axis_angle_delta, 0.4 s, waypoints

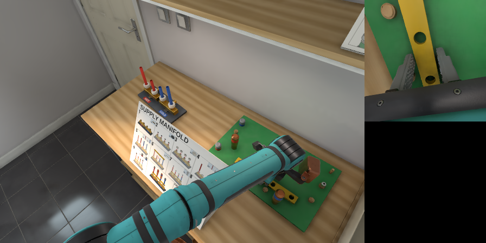R 650 -52 23, -2 13 -99, 99 11 0, 37. Base. Camera 269 -177 833, 32 54 -78, 76 -64 -13

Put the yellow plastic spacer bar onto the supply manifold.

position: 0.0 -0.1 0.0; rotation: -0.43 -0.90 0.00 0.4; gripper: 2.1
